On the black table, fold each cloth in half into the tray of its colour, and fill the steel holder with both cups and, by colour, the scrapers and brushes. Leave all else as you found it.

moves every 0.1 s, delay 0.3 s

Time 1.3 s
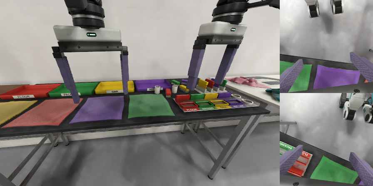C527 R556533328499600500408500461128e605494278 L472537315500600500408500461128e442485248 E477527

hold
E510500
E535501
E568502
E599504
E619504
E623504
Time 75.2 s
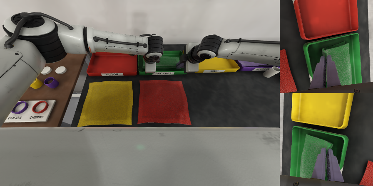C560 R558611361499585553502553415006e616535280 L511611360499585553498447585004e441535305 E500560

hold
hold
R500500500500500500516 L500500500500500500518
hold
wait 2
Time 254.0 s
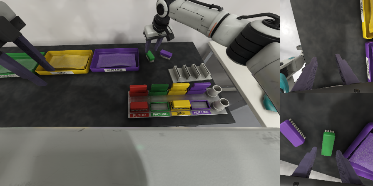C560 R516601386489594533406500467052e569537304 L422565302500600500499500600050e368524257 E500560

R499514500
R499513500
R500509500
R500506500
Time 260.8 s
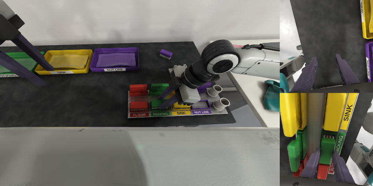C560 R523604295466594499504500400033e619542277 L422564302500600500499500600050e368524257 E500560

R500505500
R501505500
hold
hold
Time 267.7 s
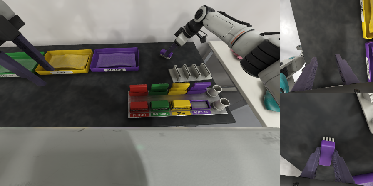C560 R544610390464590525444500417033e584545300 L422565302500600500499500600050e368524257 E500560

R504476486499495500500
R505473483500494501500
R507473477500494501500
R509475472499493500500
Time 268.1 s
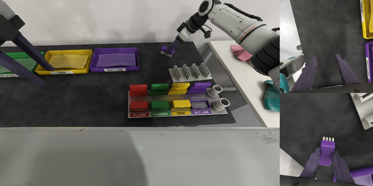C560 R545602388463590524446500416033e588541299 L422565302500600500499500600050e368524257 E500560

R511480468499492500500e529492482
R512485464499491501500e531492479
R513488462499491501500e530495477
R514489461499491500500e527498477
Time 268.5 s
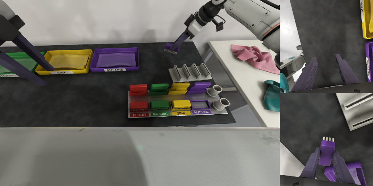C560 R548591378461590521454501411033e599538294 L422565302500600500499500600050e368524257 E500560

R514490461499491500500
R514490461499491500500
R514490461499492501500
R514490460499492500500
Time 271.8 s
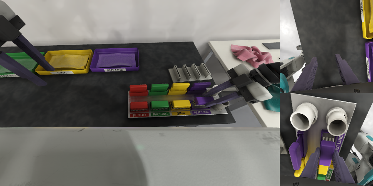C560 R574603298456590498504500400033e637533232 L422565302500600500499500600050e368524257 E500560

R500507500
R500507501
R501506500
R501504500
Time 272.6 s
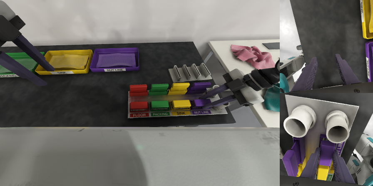C560 R574608297456590498504500400033e637534233 L422565302500600500499500600050e368524257 E500560

hold
hold
hold
hold
hold
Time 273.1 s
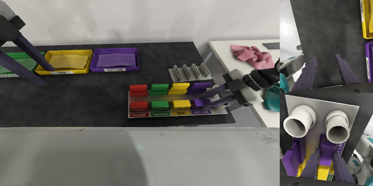C560 R574608297456590498504500400034e637534233 L422565302500600500499500600050e368524257 E500560

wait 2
R500494500
R500487500
R500479500
R500472500
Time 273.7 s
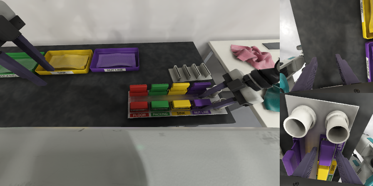C560 R574608297456590498504500400052e637534233 L422565302500600500499500600050e368524257 E500560

R500464501
R501459502
R503459504500500497500
R505460506500500493500
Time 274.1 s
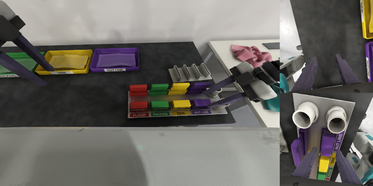C560 R574598297456590499504500400052e637533231 L422565302500600500499500600050e368524257 E500560

R507460509499500490500
R509461511500499489500e496496531 Le501500500
R509465510500499490500
R508470508500500492500
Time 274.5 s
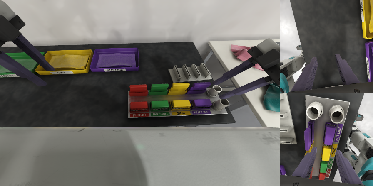C560 R576579299463593499504501400052e637533235 L422565302500600500499500600050e368524257 E500560

R505479506500500494500
R503486504500500496500
R502493502500500498500
R501498501500500499500
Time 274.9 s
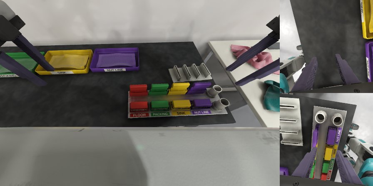C560 R579565303476597499504500400052e635531247 L422565302500600500499500600050e368524257 E500560

hold
hold
hold
hold
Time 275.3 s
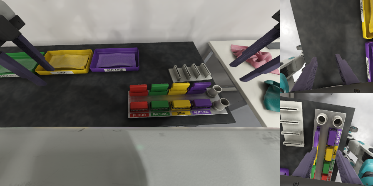C560 R580562304479598499504500400052e634530250 L422565302500600500499500600050e368524257 E500560

R500501500
hold
hold
hold
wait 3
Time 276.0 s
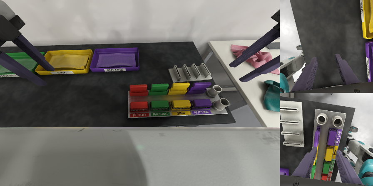C560 R580562304479598499505500400052e634530250 L422565302500600500499500600050e368524257 E500560

hold
hold
hold
hold
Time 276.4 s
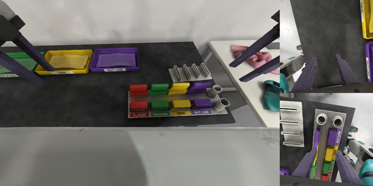C560 R580562304479598499505500400052e634530250 L422565302500600500499500600050e368524257 E500560

hold
hold
hold
hold
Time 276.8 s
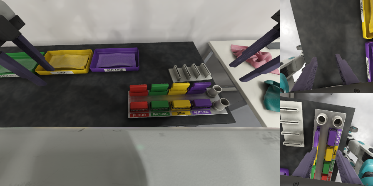C560 R580562304479598499505500400052e634530250 L422565302500600500499500600050e368524257 E500560

done
